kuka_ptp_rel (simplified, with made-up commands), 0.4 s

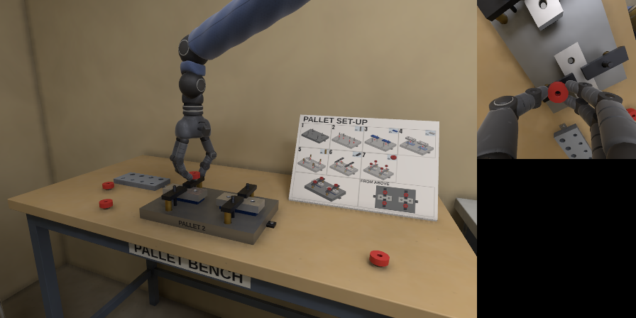R joints 91 52 -113 112 -70 -7 19, 662 -321 961, 0 0 -100, -64 77 0, 27, tips 0 -25 176, 15 25 178, -15 24 178. Torso joints 873. Base. Camera -187 -543 1239, 96 10 -26, 10 -99 1

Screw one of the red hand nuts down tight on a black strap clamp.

PTP_REL {A1 -1.60, A2 0.73, A3 2.75, A4 0.36, A5 -1.63, A6 -0.63, A7 41.47}
GRIP(12.5)
SET_torso({t1 -4.0})
